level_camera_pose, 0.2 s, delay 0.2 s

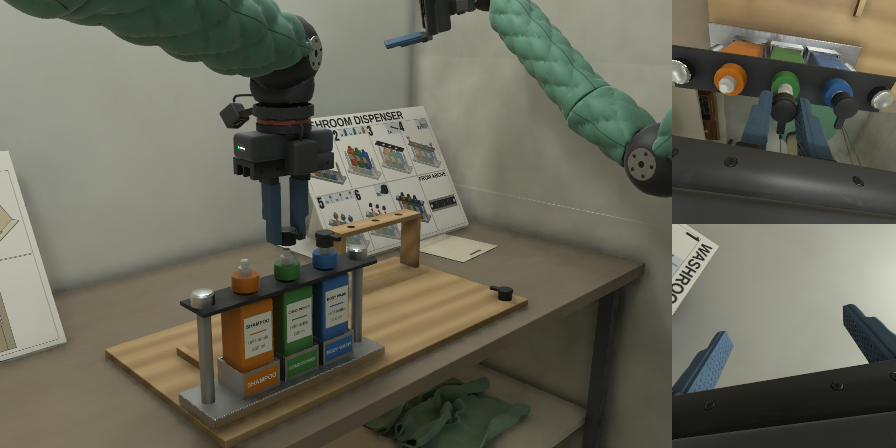R 99 -23 1392, -96 25 -9, -19 -88 -43, 110. L -59 235 786, 0 100 0, 79 0 61, 24. Base. Camera 444, 0 28 96, 100 0 0
R525494598404525491481412457110 L485559446500600500579500561024 B500500500

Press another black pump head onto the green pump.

L485559447500600500579500561000
